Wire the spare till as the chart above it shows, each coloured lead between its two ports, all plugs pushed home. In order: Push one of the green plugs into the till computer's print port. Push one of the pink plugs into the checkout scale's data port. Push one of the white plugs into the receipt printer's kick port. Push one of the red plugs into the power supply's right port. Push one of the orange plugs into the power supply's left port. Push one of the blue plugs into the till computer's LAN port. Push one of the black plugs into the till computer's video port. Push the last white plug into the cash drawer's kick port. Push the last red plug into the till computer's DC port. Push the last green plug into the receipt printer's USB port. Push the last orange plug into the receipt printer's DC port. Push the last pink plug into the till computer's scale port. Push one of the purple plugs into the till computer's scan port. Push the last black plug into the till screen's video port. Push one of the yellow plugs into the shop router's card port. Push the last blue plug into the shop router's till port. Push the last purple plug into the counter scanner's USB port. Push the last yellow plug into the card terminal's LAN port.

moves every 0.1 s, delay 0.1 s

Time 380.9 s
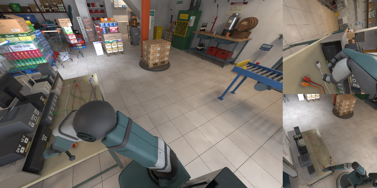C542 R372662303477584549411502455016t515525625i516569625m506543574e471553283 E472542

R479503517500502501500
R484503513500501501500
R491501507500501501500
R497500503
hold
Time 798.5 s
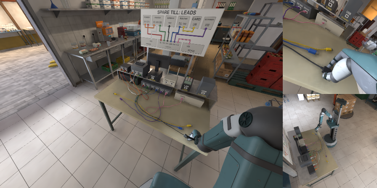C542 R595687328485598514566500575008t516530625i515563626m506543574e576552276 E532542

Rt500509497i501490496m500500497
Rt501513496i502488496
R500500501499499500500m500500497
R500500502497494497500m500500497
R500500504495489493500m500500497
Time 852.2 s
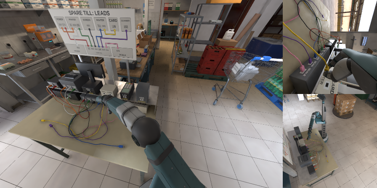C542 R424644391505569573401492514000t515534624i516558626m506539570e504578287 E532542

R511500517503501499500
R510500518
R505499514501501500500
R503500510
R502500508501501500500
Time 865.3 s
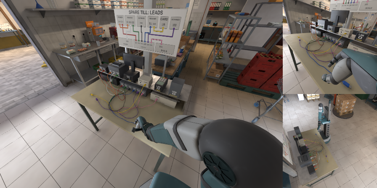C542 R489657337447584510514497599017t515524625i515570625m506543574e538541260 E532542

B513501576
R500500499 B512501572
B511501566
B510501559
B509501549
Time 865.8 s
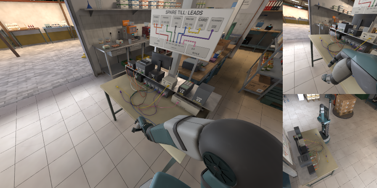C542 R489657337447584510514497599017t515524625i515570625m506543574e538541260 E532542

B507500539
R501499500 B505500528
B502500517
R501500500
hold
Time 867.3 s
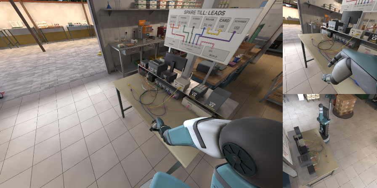C542 R522660340451583525541497591017t515524625i515570625m506543574e546540261 E532542

R553505509499513499500
R554504506500513499500
R554504504500513499500
R554505502500513499500
R553505501500512499500
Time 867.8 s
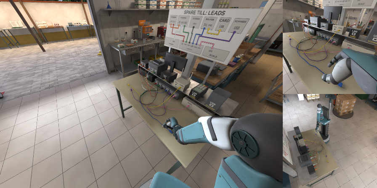C542 R549662344458584535561498579017t515524625i515570625m506543574e553540263 E532542

R548504498500511499500
R542503496500510499500
R534502495500508499500
R526502495500506499500
R515502497
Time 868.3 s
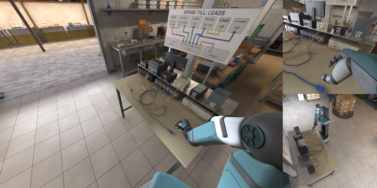C542 R569664342465584541574497567017t515524625i515570625m506543574e560541265 E532542

R507501499
hold
hold
hold
hold
R498504500501500501500
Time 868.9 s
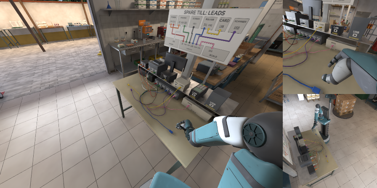C542 R572664342467585542575497566017t515524625i515570625m506543574e561542265 E532542

R496510501
R495516501501500502500
R494519501501501502500
R491525499502501503500
R488530498503501504500
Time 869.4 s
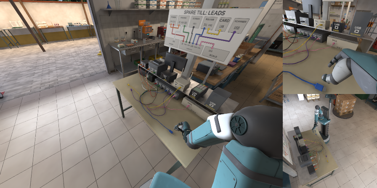C542 R570671342465583544576498565017t515524625i515570625m506543574e562545272 E532542

R488530496502501504500
R490526495502500503500
R492520496502500502500
R494515498501500502500
R496511499
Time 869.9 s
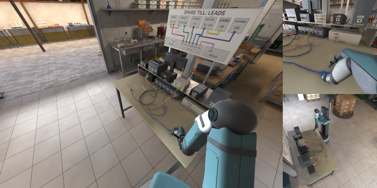C542 R564685341461579547576499565017t515524625i515570625m506543574e563557287 E532542

R497509499501500501500
R498505499
hold
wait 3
Rt499505500i500495500
hold
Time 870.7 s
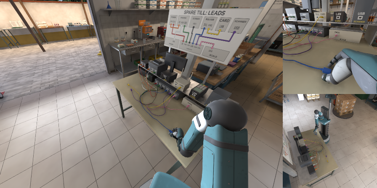C542 R563688340460578548576500565016t516525624i515570625m506543574e563561291 E532542

Rt499505500i500495500
Rt499505500i500495500
Rt499505500i500495500
Rt499505500i501495500
Rt499505500i501494500
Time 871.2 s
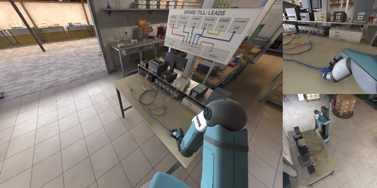C542 R563688340460578548576500565007t516531625i515563626m506543574e563561291 E532542

Rt499506500i501496500
Rt499505498i500496498
Rt499509497i501492497m500500497
Rt500513495i502488495
Rt499509497i501492498m500500497
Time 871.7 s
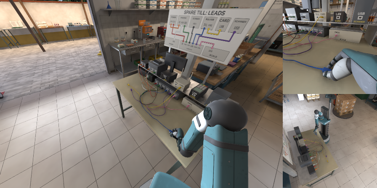C542 R563688340460578548576500565003t516534625i516560625m506543574e563561291 E532542

R500500502497498498500t499505498i500495498m500500497
R500499505493494494500i500495499m500500497
R500499506491490491500m500500497
R500499507490488490500m500500497
R499499506491488490500i501495498m500500497
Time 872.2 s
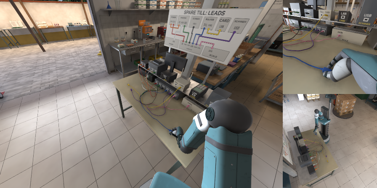C542 R563688342462584538571500571003t516534624i516560626m506544569e563558288 E532542

R499500506492487490500
R499500506492487490500
R499500507493487490500t500508498i501494498m500501499
R499500506494486490500t500509498i501493498m500501498
R499500505495486490500t500510497i501492497m500501498
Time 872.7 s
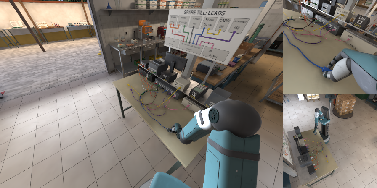C542 R563688344473595517553500585003t516534624i516559625m506544566e561554285 E532542

R499500505496486490500t500511497i501490497m500500498
R499500505496486490500t500509497i501491497m500500498
R499500505497485490500t500506499i501495499
R498500504497485490500t500505499i501496499m500500501
R498500504498485490500
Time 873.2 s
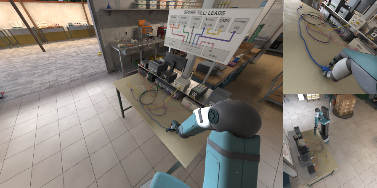C542 R563687346489599504528500596003t516534624i516559625m506545563e560553284 E532542

R498500504498485490500
R498500503499485490500m500500502
R498500503500486490500
R498501503500486490500t500506498i500494498
R498501503500485490500t500505499i500495499
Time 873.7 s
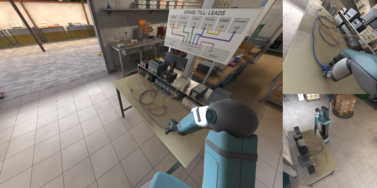C542 R563687348507600500501500600003t516534625i516560625m506545566e558554284 E532542

R498501503501485490500t500506498i500494498
R498501503502486490500t500508498i501492498m500500499
R498501502503486490500i501491497m500500498
R498501502503486489500t501510497i502491497
R498501502504486489500t501511497i502490497m500500498
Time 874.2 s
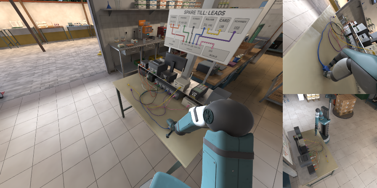C542 R562687349526596507475500597002t516535624i516559625m506545565e557554285 E532542

R498502502505487489500t501509497i502491497
R498502502505487489500t501508498i501493498
R499502502506487489500t501508497i501491497
R499503502507488489500t501510497i501490497
R499503502507489489500
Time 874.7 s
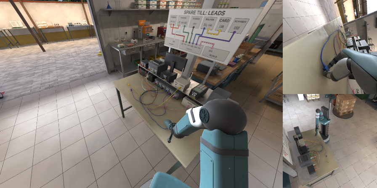C542 R562687351541588523452500588002t517535624i516559625m507545563e556556287 E532542

R499503502508489488500t501511496
R499504502509490488500i502489496
R499504502510490488500
R499503502510491488500
R499504503511492489500
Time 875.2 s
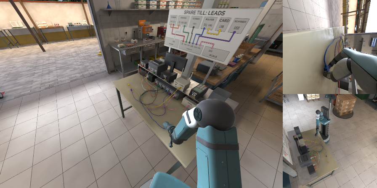C542 R562688353552573545435500576002t516535624i516559625m507545563e555561292 E532542

R499504503512493489500
R500503502509495491500
R500501501505497495500
hold
hold
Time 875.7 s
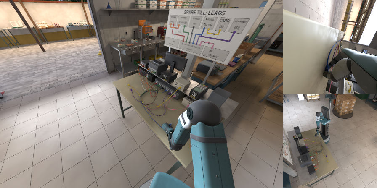C542 R562688355557555561427500569002t516534624i516559625m507545563e554568298 E532542

Rt501510497i501491497
hold
Ri501490497
hold
Rt502511497
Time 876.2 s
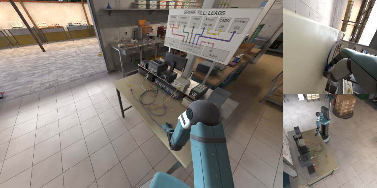C542 R562688355557554561427500569002t516534624i516559625m507545563e554568298 E532542

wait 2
Rm499498503
hold
Rm499498503
Rm500498503
Rm500498503
Rm500498503
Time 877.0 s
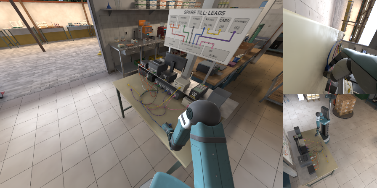C542 R562688355557554561427500569001t516535624i516560625m506541567e554568298 E532542

hold
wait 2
R500494501
R500487501
R500480500
R500475500
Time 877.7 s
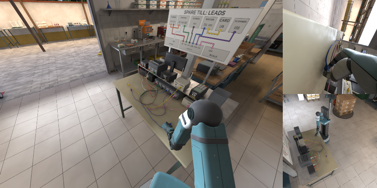C542 R562686355557554561427500568000t517535624i516560625m506540569e554566296 E532542

R500467506500500501500
R500460513499501502500
R500458522498501503500
R499460530498501503500
R499463536498502504500
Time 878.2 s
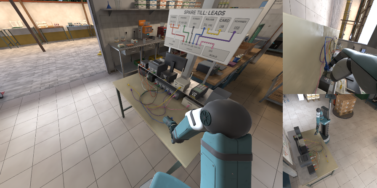C542 R562668360557557560428499569000t517535624i516560625m506540569e554551282 E532542

R498465538498502504500
R498466540498502504500
R497468539499502504500
R498472535499502504500
R498476530499501503500
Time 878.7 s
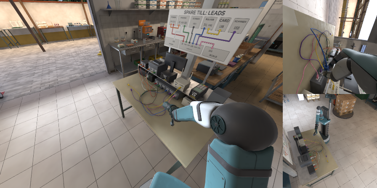C542 R561650380554563556430496572000t517535624i516560625m506540569e553547275 E532542

R498480524499501502500
R498485518499501502500
R499492509
hold
hold
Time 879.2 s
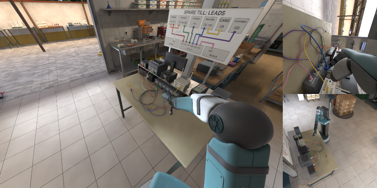C542 R560641391553566553432495573000t517535624i516560625m506540569e553548276 E532542

hold
B503500500
B508500500
R500500501 B510500500
B507500500
hold
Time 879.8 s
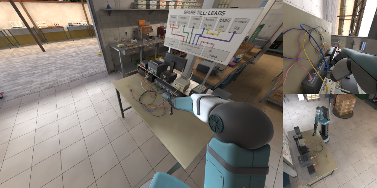C542 R560641391553566554432495573000t517535624i516560625m506540569e553547276 E532542

hold
hold
hold
R501500512
R501500524
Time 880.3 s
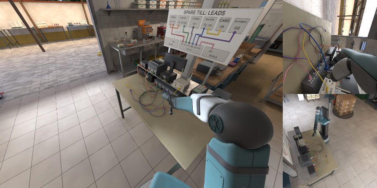C542 R560641391553566554432495573000t517535624i516560625m506540569e553547276 E532542

R502501536
R502500543
R503500546
R505501547
R510503545501501499500
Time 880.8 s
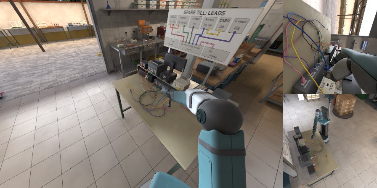C542 R562641410553566553432496574000t517535624i516560625m506540569e554557289 E532542

R514503541501501499500
R516504532500502499500
R517504524
R515504517501501499500
R512503512501501499500
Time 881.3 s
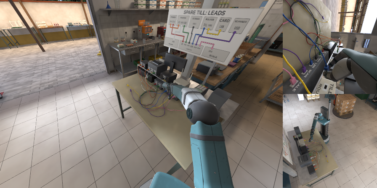C542 R569643430555566551434497575000t517535624i516560625m506540569e556573301 E532542

R510502509
R507501507500501500500
R504500504
hold
R500500500
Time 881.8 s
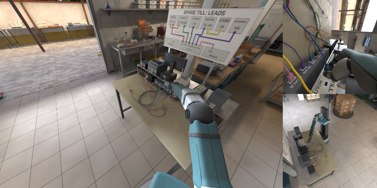C542 R574644434557565550436497576000t517535624i516560625m506540569e558578304 E532542

hold
hold
R509500503499500499500
R518500506497501498500
R519501508497501498500
R514501508
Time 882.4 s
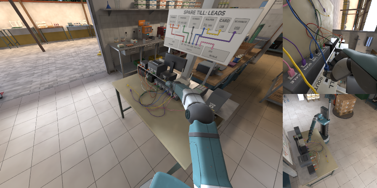C542 R578644436558565548436500577000t517535624i516560625m506540569e559581306 E532542

R508500506
R506500504500501500500
R505499503
R504500503
R503500502
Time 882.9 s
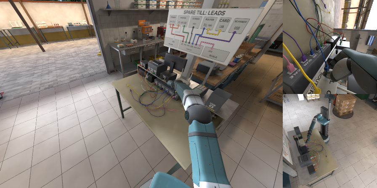C542 R582644439560565547437501578000t517535624i516560625m506540569e561586308 E532542

R503500501
hold
R502500500
hold
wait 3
R503498500
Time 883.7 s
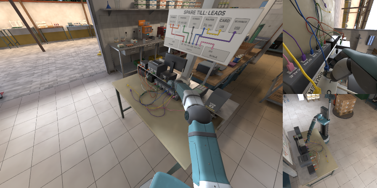C542 R583644439560565547437501578000t518535624i516560625m506540569e562587308 E532542

R504498500500501500500
R505498501
R506499501
hold
hold
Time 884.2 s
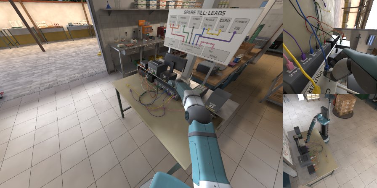C542 R584644439560565546438502578000t518535624i516560625m506540569e562587308 E532542

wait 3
R507500502
R511500504500501500500
R513501504
R512501503500501500500
R512502501500501500500m500498503
